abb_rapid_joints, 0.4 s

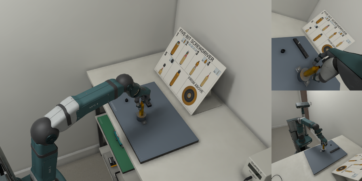R joints -5 4 87 52 0, 586 60 115, 0 0 -100, 100 9 0, 12, tips 5 28 125, 26 66 125, 6 45 70. Torso joints 322. Camera 4 -702 1068, 43 60 -67, 82 -57 1
MoveAbsJ [-4.9,3.9,87.0,52.0,-0.1], vmax, fine, tool0;
g_MoveTo 12.2;
Set_thumb [5.2,28.4,124.5];
Set_index [25.7,66.3,125.3];
Set_middle [6.2,44.9,69.5];
Set_torso [322.1];

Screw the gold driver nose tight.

MoveAbsJ [-4.9,3.9,87.0,52.1,0.0], vmax, fine, tool0;
g_MoveTo 0.1;
Set_thumb [12.5,48.6,122.5];
Set_index [23.3,45.7,120.6];
Set_middle [6.1,44.9,68.7];
